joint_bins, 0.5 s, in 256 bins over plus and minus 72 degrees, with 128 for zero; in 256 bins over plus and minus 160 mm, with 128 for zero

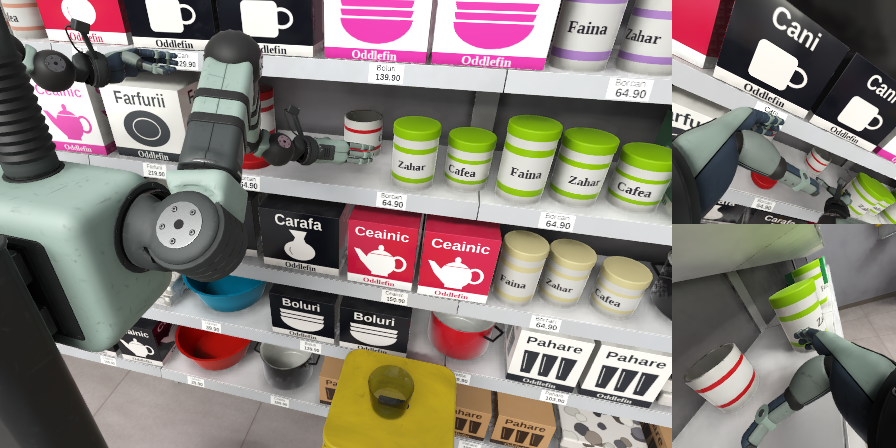R joints 129 -9 17 100 65 22 130, 638 -248 1109, 95 -2 -30, -3 -100 -5, 81, tips 13 -32 89, 18 110 90, 3 111 91, -11 111 87. L joints 144 57 76 140 45 28 50, 454 71 1317, 41 -89 -18, -91 -41 -3, 81, tips 13 10 103, 18 -89 104, 3 -89 105, -11 -90 102. Torso joints 772. Camera -316 -512 1522, 80 24 -55, 29 -96 0

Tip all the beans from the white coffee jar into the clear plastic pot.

107 129 114 98 117 146 122 255 128 128 128 128 128 128 128 128 128 128 128 128 128 128 128 128 128 128 128 255 128 128 128 128 128 128 128 128 128 128 128 128 128
